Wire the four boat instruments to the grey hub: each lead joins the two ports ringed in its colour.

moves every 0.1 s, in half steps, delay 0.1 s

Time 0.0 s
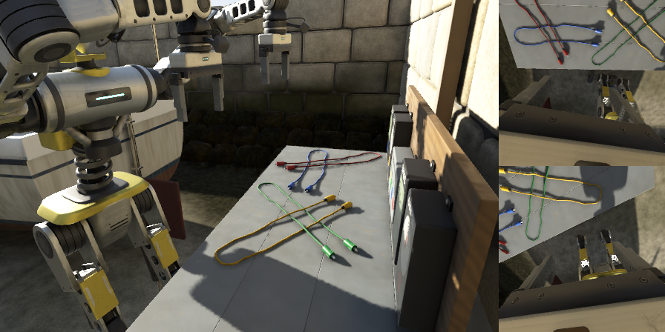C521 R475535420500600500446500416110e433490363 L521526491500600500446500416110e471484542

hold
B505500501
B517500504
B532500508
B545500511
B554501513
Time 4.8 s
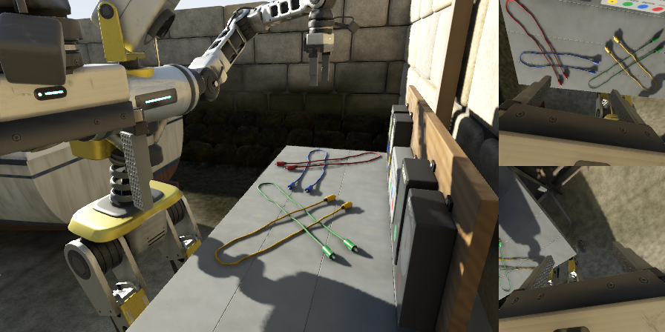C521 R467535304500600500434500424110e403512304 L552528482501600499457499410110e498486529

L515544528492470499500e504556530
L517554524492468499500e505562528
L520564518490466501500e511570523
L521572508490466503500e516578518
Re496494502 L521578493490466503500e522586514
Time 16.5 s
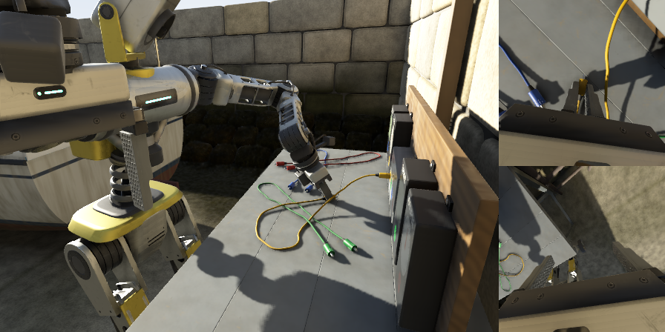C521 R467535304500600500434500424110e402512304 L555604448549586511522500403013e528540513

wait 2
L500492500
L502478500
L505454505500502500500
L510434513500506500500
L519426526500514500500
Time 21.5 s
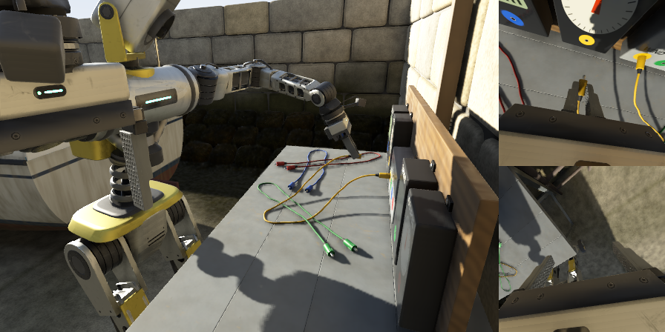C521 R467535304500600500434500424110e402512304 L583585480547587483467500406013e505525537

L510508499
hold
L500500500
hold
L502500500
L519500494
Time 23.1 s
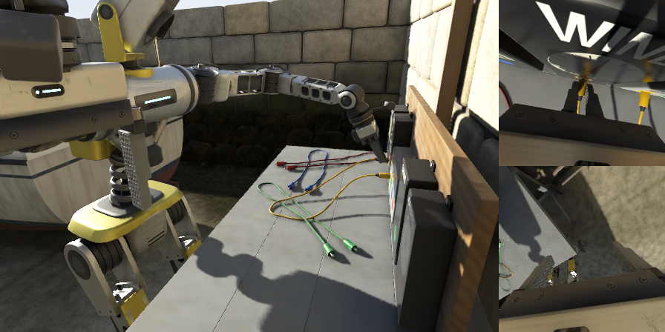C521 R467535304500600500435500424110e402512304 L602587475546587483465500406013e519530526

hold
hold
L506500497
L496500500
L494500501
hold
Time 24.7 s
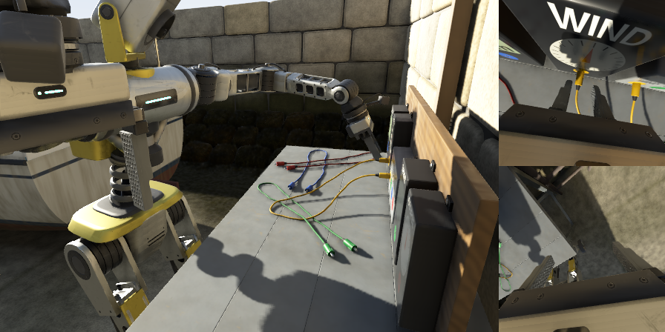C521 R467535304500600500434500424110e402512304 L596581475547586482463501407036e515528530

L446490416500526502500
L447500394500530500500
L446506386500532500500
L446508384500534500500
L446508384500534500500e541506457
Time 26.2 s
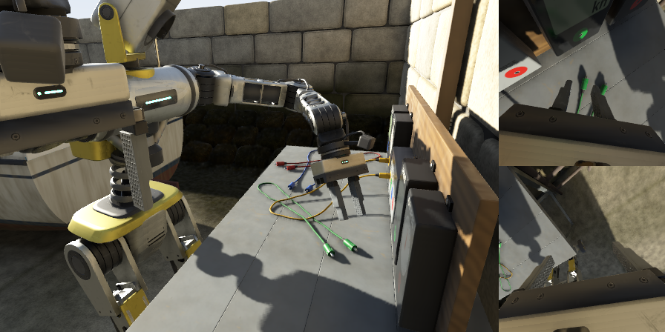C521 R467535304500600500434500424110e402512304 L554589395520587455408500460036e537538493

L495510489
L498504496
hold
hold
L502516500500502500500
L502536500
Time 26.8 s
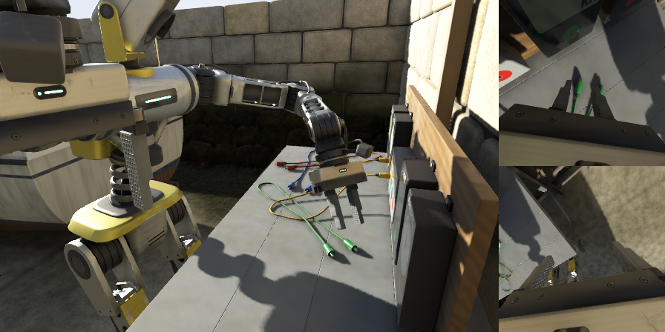C521 R467535304500600500434500424110e402512304 L553592392520586454408500461036e538539490

L500548502500502500500
L500548502
L500540500500502500500
L498524498
L498510500
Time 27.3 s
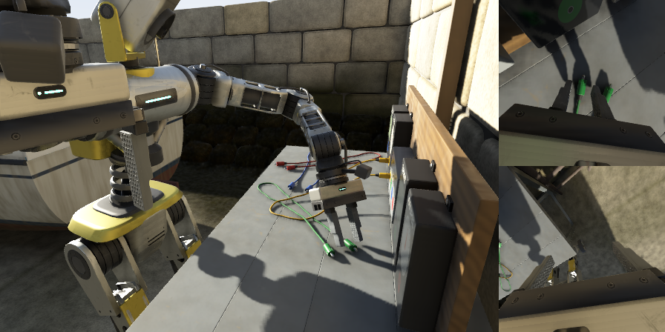C521 R467535304500600500434500424110e402512304 L553603393518587454407500463036e537544489

L500502500
hold
L502500500500500500464
hold
hold
hold
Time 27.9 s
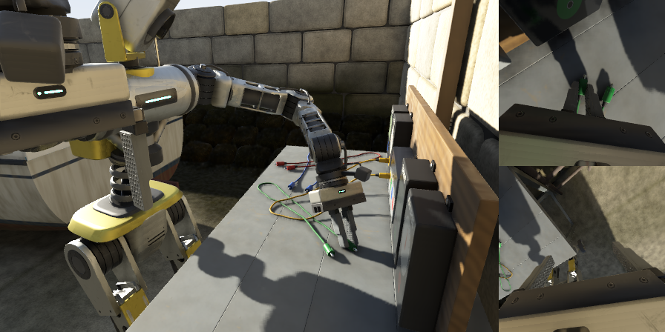C521 R467535304500600500434500424110e402512304 L554604393519587454407500463013e537545489

hold
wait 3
L500490500
L500478502
L501454508500496500500
L504434518502490500500
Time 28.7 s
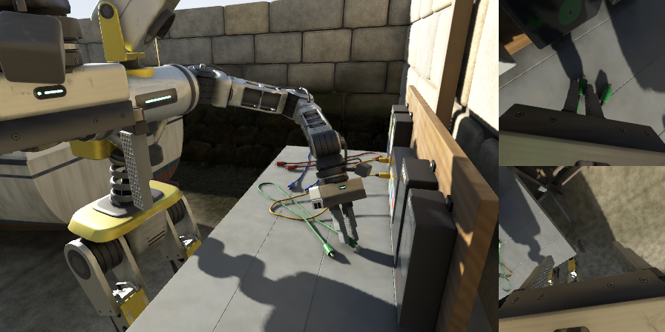C521 R467535304500600500434500424110e402512304 L554600393519587454407500462013e537544489

L510426537502480500500
L515432559500470500500
L520454582500460500500e485470560
L524474600500450500500e476476571
L527486612500444500500e468484572
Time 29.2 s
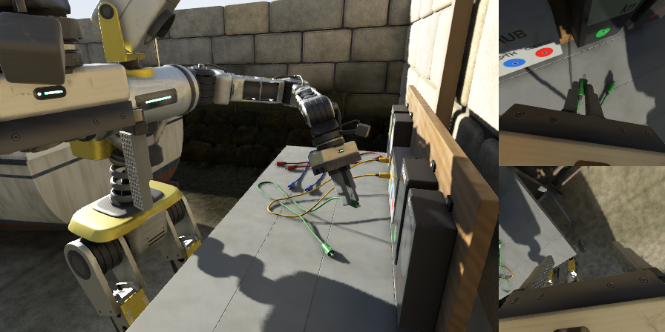C521 R467535304500600500434500424110e402512304 L557584408531587461421500439013e535536500

L528490614500444500500e464486571
L528496603500448500500
L530502587500454500500
L533514558502466500500
L534522532502480500500
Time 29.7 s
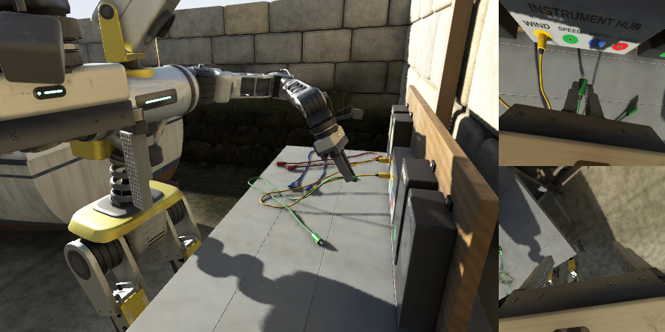C521 R467535304500600500434500424110e402512304 L565583435546586479458500409013e527532517

L528522513500490500500
L519514504500494500500
L508506501
hold
hold
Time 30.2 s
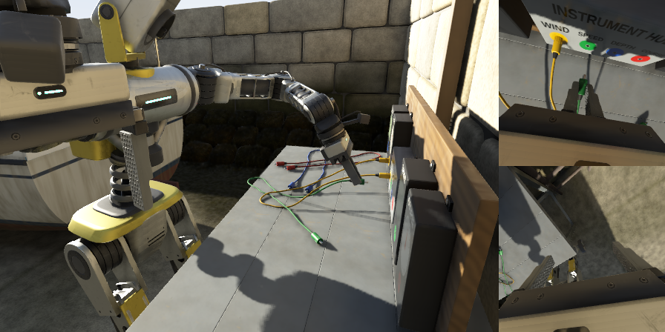C521 R467535304500600500434500424110e402512304 L571587438547587483465500406013e527534517

hold
L519500494
L541500489
L551500486
L551498488
L541498489
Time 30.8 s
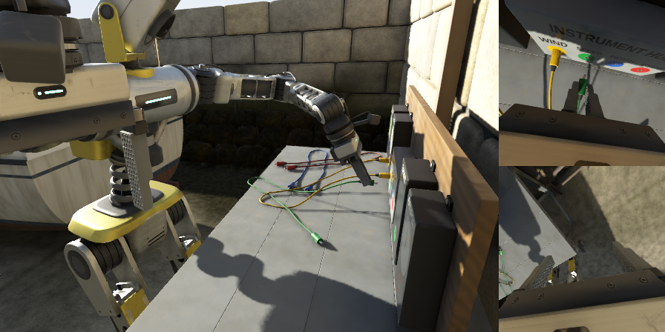C521 R467535304500600500434500424110e402512304 L578587436547587483465500406013e529534514

L531500490
L523500491
L521498491e509494487
L523500491
L527500491498500498500
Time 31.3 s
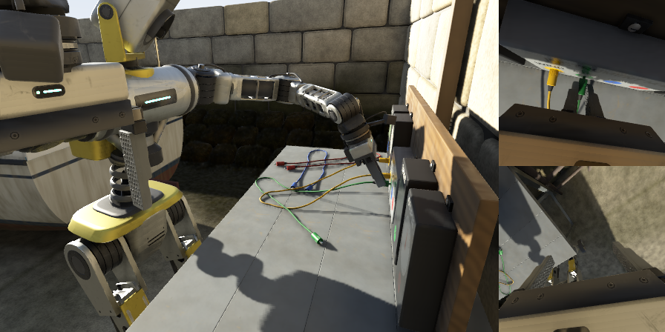C521 R467535305500600500435500424110e402512304 L585587434546587483465501406013e531535509

L525500491
hold
hold
L508500497
L498500500
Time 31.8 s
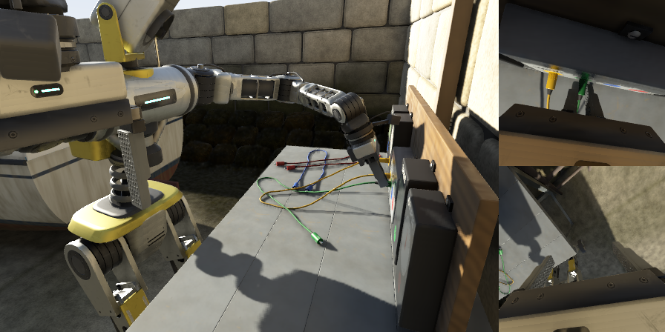C521 R467535305500600500434500424110e402512304 L586587433545588483465500406013e532534508

L494500501
hold
hold
L496500500500500500523
L498500500
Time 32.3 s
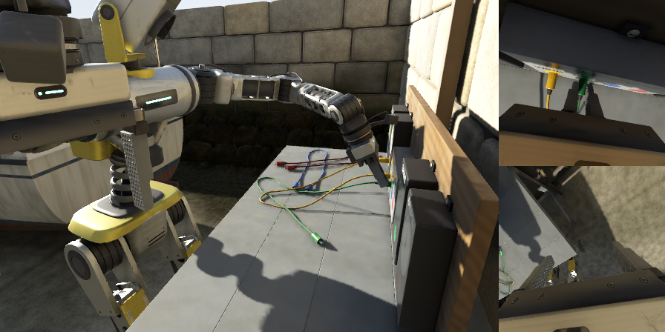C521 R467535304500600500434500424110e402512304 L586587433547586483465500406021e532534509

hold
L498498500
L492490503
L482480504500502500500
L466468500500508500500
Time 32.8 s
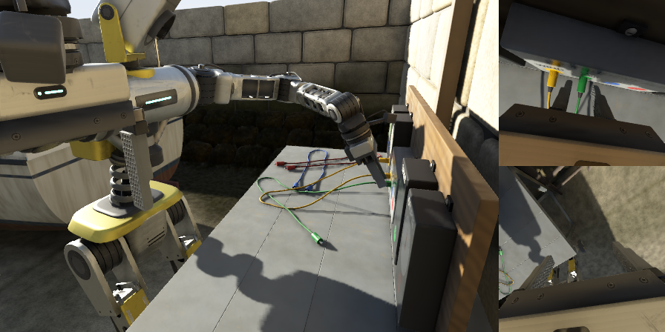C521 R467535304500600500434500424110e402512304 L585585434547586482465500406036e531534510

L450464490500516500500
L441474465500532500500
L434490437500548502500
L430502416500560502500
L426510406500568500500e518502468
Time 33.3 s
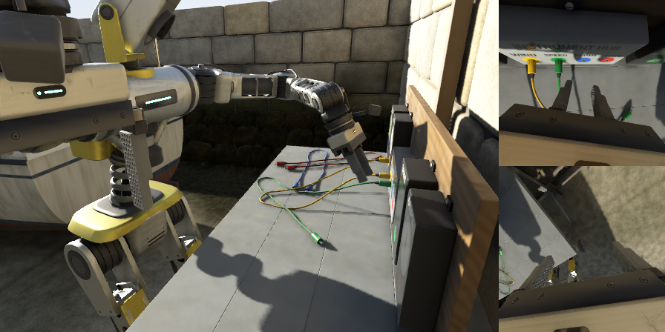C521 R467535304500600500434500424110e402512304 L570579424540587470440500420036e530532512

L424512404500570500500
L424510406500568500500
L429516412500560500500
L436524421500550500500
L448534436498534500500
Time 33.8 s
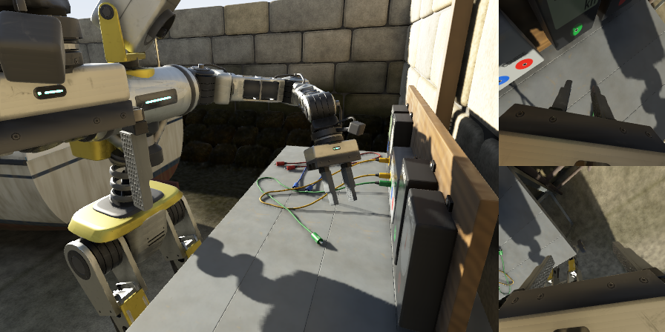C521 R467535304500600500434500424110e402512304 L550583400516587453405500469036e536535499

L460540450498522500500
L472534465500512500500
L483522478
L493510491500502500500
L498504498
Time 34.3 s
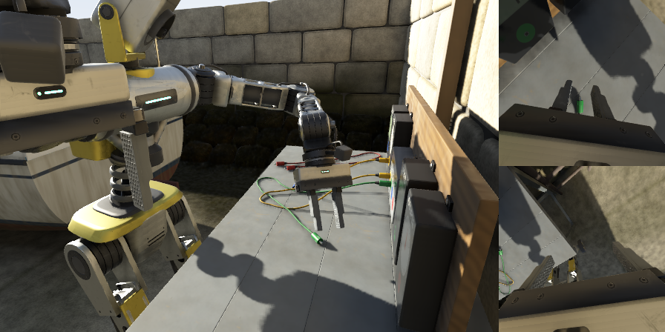C521 R467535304500600500434500424110e402512304 L541591389508587451401500484036e538540489

hold
hold
L495508513500492500500
L489518527500486500500e495498525
L485526540500480500500e490504535
L483530544500478500500
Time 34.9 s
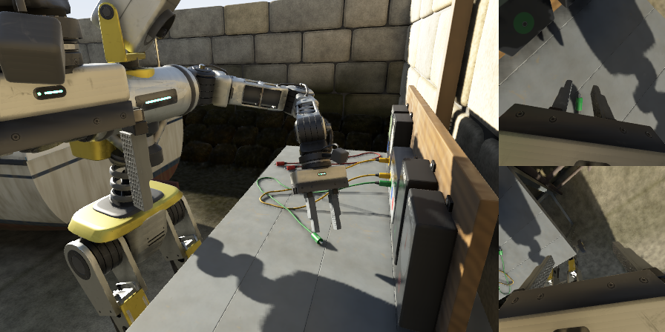C521 R467535304500600500434500424110e402512304 L540593392510587451402500479036e537541491

L484538536500484502500
L490540521500490500500
L497532510
L500522504500498500500
hold
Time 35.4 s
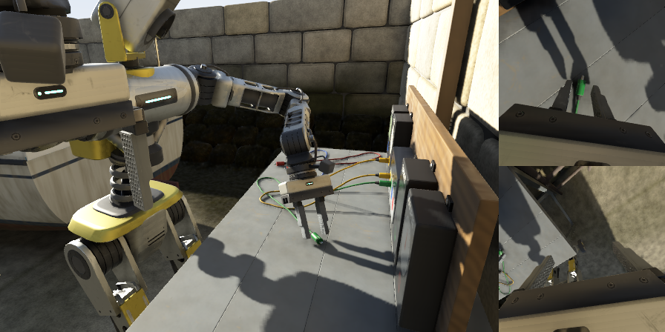C521 R467535304500600500434500424110e402512304 L537602400517587453406500467036e534545497

hold
L500500498
L500500498500500500464
hold
hold
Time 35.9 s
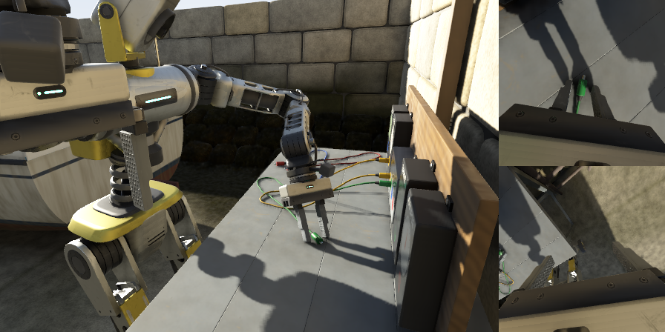C521 R467535304500600500434500424110e402512304 L537604400517587453406500466019e534546497

hold
hold
hold
L500488500
L500474500
L502448496500494500500
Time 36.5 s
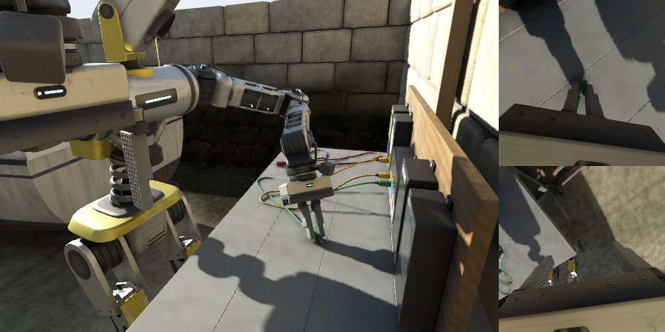C521 R467535304500600500434500424110e402512304 L537602400517587453406500467013e534545497

L505426491500486500500
L510422483500470500500
L515434474500454500500e520478445
L520456463500438500500e521486421
L523476459500430500500
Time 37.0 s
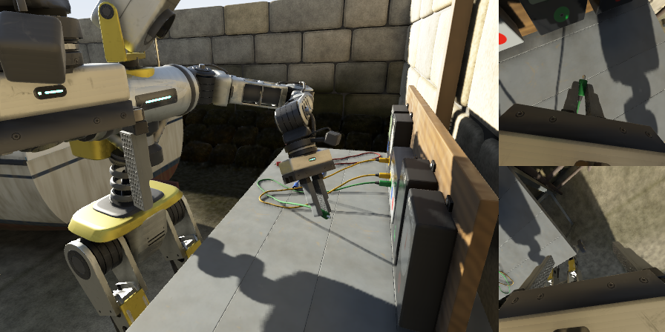C521 R467535304500600500434500424110e402512304 L540584395529587459418500442013e538540490

L527490458500430500500
L528498462500436500500
L530510468500452500500
L531520476500470500500
L526522485500486500500
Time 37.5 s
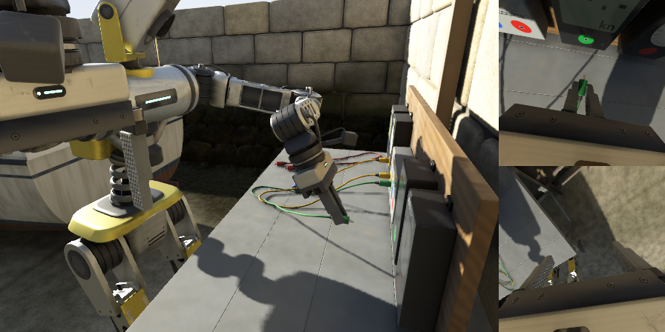C521 R467535304500600500434500424110e402512304 L547584385546587481461500408013e539541467

L519516492498494498500
L510508497
L504502500500500500500
hold
hold
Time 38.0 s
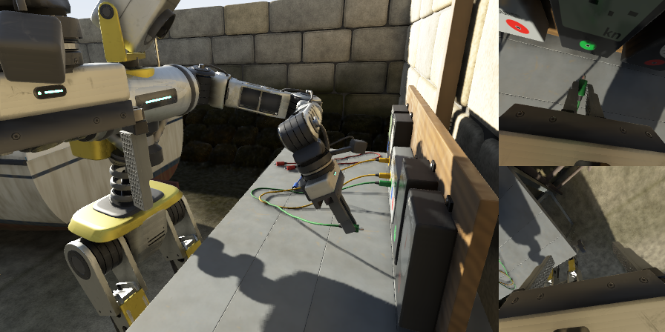C521 R467535304500600500434500424110e402512304 L551587383547587483465500406013e538543464

L519500494
L539500489
L551498488e501490494
L551498486e501490494
L543498487e501492490
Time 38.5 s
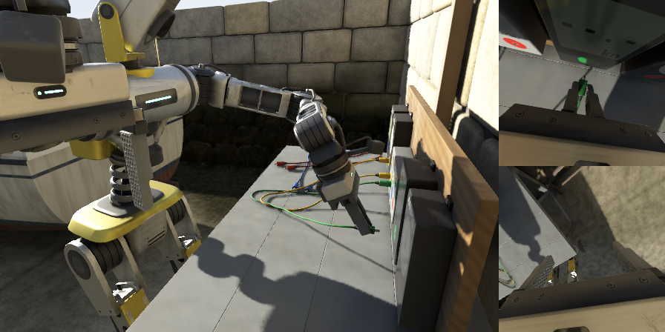C521 R467535304500600500434500424110e402512304 L559587381547587483465500406013e538542463

L531500490e501492488
L523500491e499496492
L521500493
L521500491
L523500491
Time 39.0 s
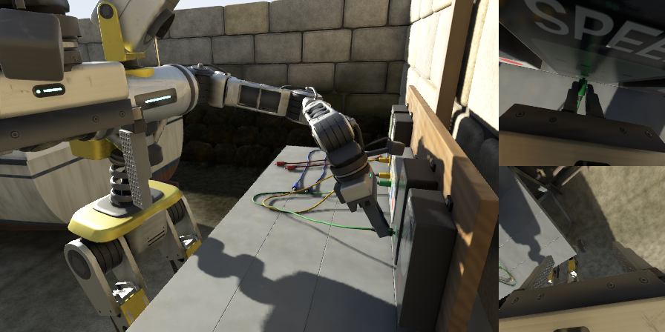C521 R467535305500600500434500424110e402512304 L565587379546587483465500406013e538540461

L521500491
hold
hold
hold
L506500497
L496500500
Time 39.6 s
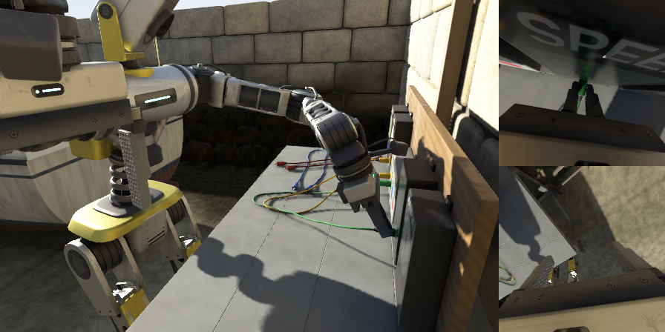C521 R467535305500600500434500424110e402512304 L566587379546587483465500406013e538540460

L494500501
hold
hold
L496498500500500500522
hold
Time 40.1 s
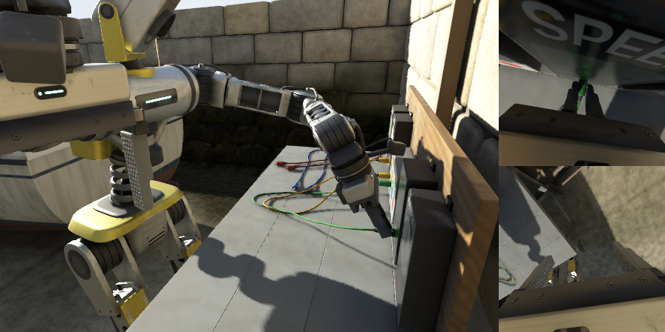C521 R467535304500600500434500424110e402512304 L566587379547586482465500406013e538541461

hold
L498498500
L492492503
L483480508500502502500
L470466522500508500500
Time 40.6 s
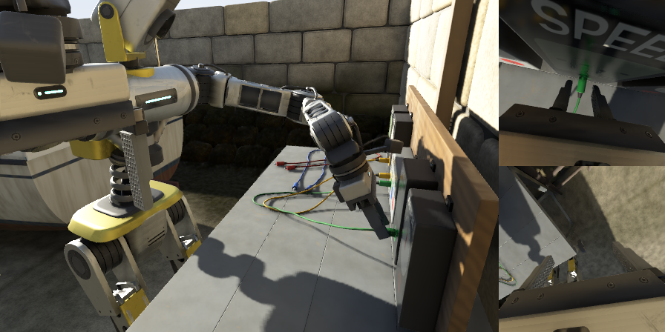C521 R467535304500600500434500424110e402512304 L564585379547586482465500406035e538540461

L462462539500518500500
L465474565500538500500
L472490586500556500500e499486629
L476502602502568500500
L477506608502572502500
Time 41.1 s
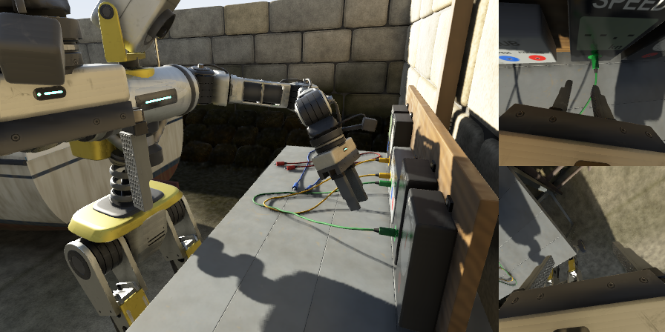C521 R467535304500600500434500424110e402512304 L556579395539586468436500423035e540537481

L477508610500574502500
L477508610500576500500
L477508610500574500500
L479508609500572500500
L479508609500572500500
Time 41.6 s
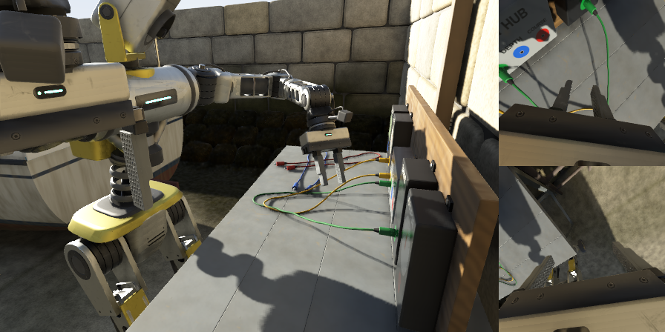C521 R467535304500600500434500424110e402512304 L550581425510587451402500481035e526533519

L479508609500572500500
L479512607500568500500
L478518603500562500500
L480528589500550500500
L487538574502536500500
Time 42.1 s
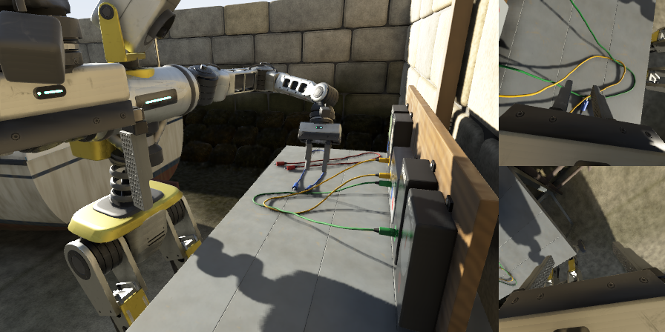C521 R467535304500600500434500424110e402512304 L545584454480586454408500540035e511528534

L490538554502522500500
L494528533500512500500
L498514516500506500500
hold
hold
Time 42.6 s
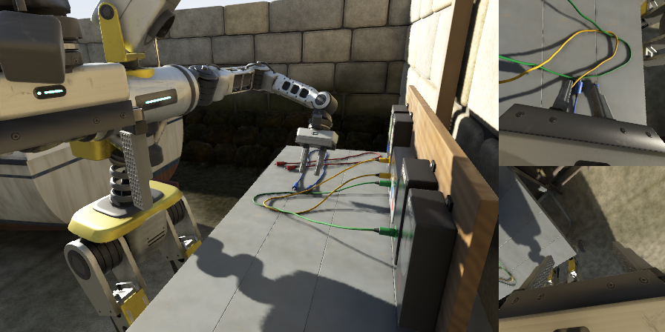C521 R467535304500600500434500424110e402512304 L543591464473586457416500553035e507526536

L500518498502500500491
L500536498
L502548498
L502550500
L500540500
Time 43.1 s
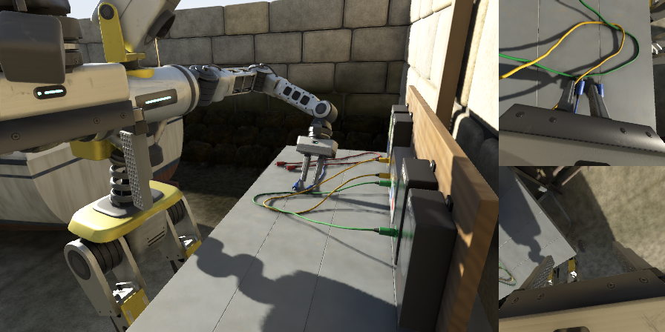C521 R467535304500600500434500424110e402512304 L543599464473587458416500554026e509528535

L500526500
hold
L498506500
L498506500500500502473
hold
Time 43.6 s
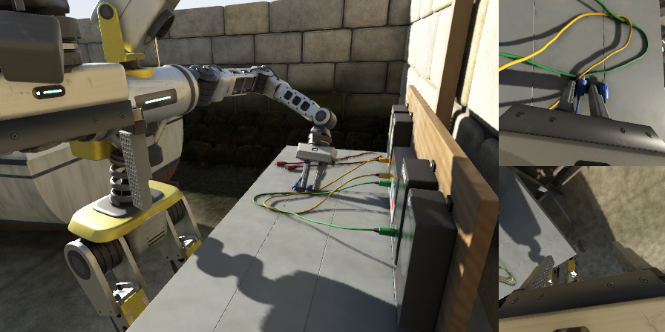C521 R467535304500600500434500424110e402512304 L544603464474587457415501553014e510529534

L496506500502500502500
hold
hold
hold
L496496500
L498482502500498502500
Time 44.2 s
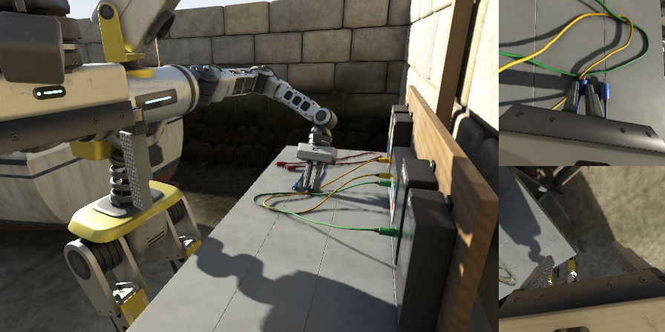C521 R467535304500600500434500424110e402512304 L544603464474587458415501553013e510529534

L507452509500490502500
L520426518500478500500
L536424534500464500500
L550436546500450500500
L561460559500436500500
